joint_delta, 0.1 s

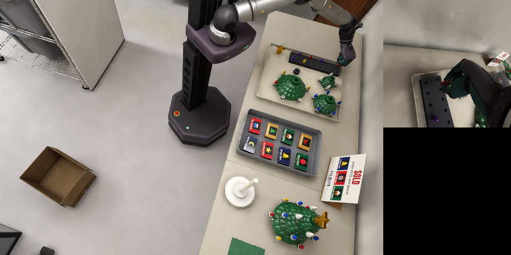R joints -69 77 -18 41 -22 53 85, 476 586 925, 0 1 -100, 99 -11 0, 2, tips 15 34 124, 16 58 125, 6 44 71, -10 40 63, -21 40 57. Torso joints 789. Base. Camera 666 -672 1953, -31 28 -91, 58 81 5

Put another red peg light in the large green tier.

R490439469617515513593498t501512496i502488496m500500498r500500498l501501499 B500500500
